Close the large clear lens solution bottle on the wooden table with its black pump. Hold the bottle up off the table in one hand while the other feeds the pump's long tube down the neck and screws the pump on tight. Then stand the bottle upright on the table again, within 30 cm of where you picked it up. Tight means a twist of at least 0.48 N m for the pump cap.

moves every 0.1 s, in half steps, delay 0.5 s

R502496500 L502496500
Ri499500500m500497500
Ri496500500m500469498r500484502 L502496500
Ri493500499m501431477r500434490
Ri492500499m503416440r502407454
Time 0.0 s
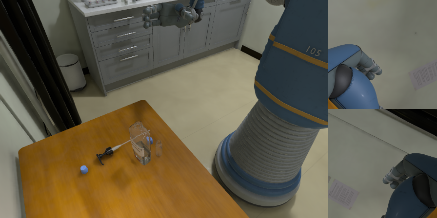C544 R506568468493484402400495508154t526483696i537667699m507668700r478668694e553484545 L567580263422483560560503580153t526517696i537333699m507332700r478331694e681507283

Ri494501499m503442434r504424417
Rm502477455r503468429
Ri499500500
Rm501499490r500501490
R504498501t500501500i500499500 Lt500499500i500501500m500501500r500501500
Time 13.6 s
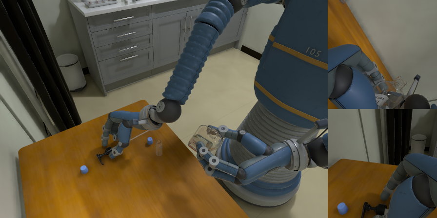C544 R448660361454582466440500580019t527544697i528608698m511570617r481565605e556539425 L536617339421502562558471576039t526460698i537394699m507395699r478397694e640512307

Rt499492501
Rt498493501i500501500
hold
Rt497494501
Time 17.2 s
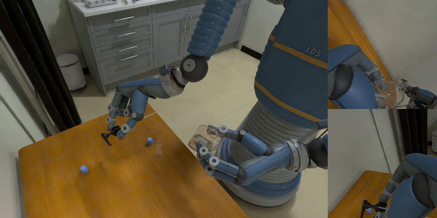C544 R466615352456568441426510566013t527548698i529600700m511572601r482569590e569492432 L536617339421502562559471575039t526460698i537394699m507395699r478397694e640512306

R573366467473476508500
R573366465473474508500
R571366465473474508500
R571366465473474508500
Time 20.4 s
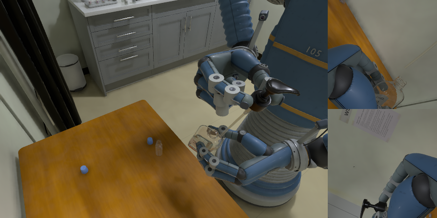C544 R541551312519483403402500481013t528547698i529600700m511572601r482569590e549494457 L536617339421502562559471576039t526460698i537394699m507395699r478397694e640512307

hold
R502496502504500501500
R501498504510500503500
R503498504514500504500
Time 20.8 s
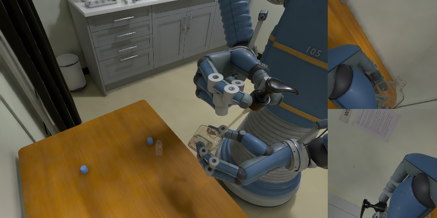C544 R540551312519483403402500481014t528547698i529600700m511572601r482569590e549494457 L536617339421502562559471576039t526460698i537394699m507395699r478397694e640512307

R503498504514500504500
R503502504
R501506506506500503500
R498518512
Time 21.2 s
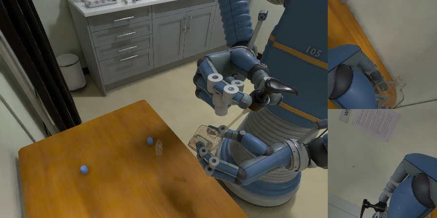C544 R540551312519484403402500481014t528547698i529600700m511572601r482569590e549493457 L536617339421502562559471576039t526460698i537394699m507395699r478397694e640512307

R498528518
R497542526
R496556532
R493572539 Lt501478495i499514496m501507498r500505498
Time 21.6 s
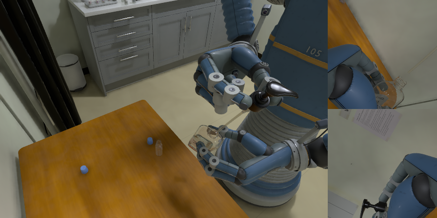C544 R541552312520490402402499480014t528547698i529600700m511572601r482569590e551490458 L536617339421502562559471576039t526460698i537394699m507395699r478397694e640512307

R492584545
R489588549502500500500t501508498i501493498e470558496 L502496500496500499500
R491578551506498501500t501507499 L502496498490500499500
R494558548510498501500t501509498i501492498 L503496494484500498500
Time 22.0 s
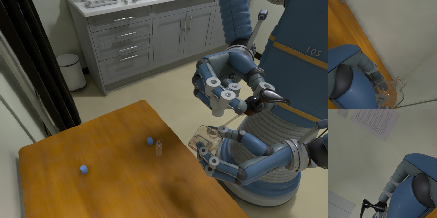C544 R540558315520491402402498480014t528547698i529600700m511572601r482569590e549493458 L536617339421502562559471576039t526460698i537394699m507395699r478397694e640512307

R494540544514500502500t501510498i501490498 L503496490478500495500e484480526
R495526540516500502500t501512497i501489497 L504496488474500495500
R495520536518500502500t501513497i502487497 L504496484473500494500
R496520534518500504500t501515496i502486496m500500501 L504494486471500494500
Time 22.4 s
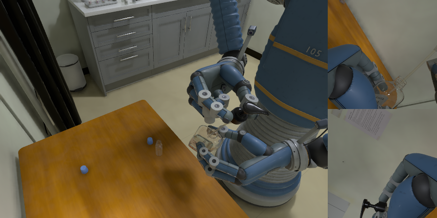C544 R538571321520492402402498480013t528547698i529600699m511572601r482569590e545500458 L536617338421503562558472576039t527460698i536395699m508396699r478398693e640511307

R494520531518500504500t501510498i501491498 L504496484471500494500
R496520530518500504500t501506499i501495499 L504494484473500494500
R494522527518500504500 L504492486473500494500
R497522524518500504500 L506494487473500494500
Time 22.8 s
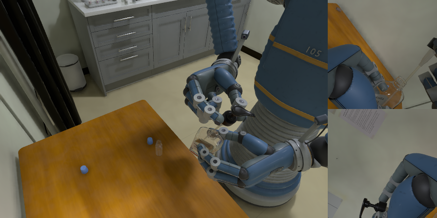C544 R537578327520500402402499480013t528548698i529600700m511572600r482569590e544499461 L537618336422513561558480579039t527460698i536395699m508396699r478398693e638507311

R499526520518500504500 L504492486472500496500
R500530514514500502500 L503492490480500497500
R501534510 L503494492488498498500
R499540506498500500500
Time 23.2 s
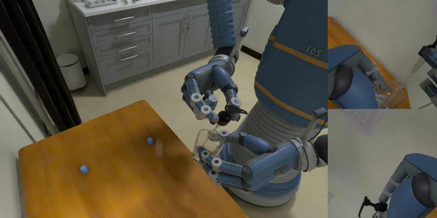C544 R536582332520509402402499480013t528547698i529600700m511572601r482569590e545495463 L537618334422524558558490581039t527460698i536395699m508396699r478398693e637502316

R499544504488502498500
R499540504482502498500 Lt499477494m500506498r501503499
R501532504482500496500t501507498i501492498
Rt501509498i501491498
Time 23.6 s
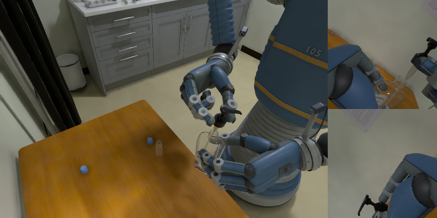C544 R536587334520517403402499480013t528547698i529600700m511572601r482569590e546493463 L538618331423533555557499582039t527460698i536395699m508396699r478398693e635499320

Rt501511497i501489497
R504500503498500500500t501512497i502488496
Rt501514497i502486496 L502496502
Rt500509498i501491498m500500499 L502496502498500500500
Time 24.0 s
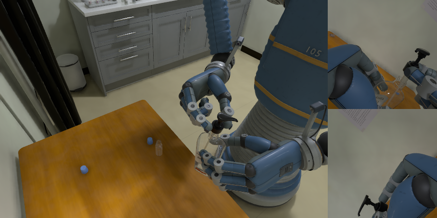C544 R536593334520510402402498480013t528547698i529600700m511572601r482569590e542503461 L538619331423534554557499582039t526460698i536395699m507395699r478398693e635498320

Rt500505499i500495499
hold
hold
hold
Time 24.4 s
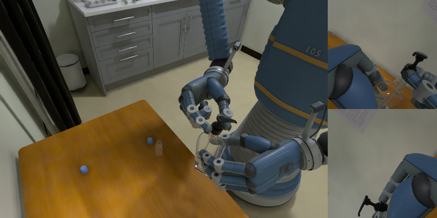C544 R536594335520507402402499480012t528548698i529600700m511572601r482569590e541506461 L538618331423533554557499582039t526460698i536395699m507395699r478398693e635498320

R502496500
L502496500
hold
hold
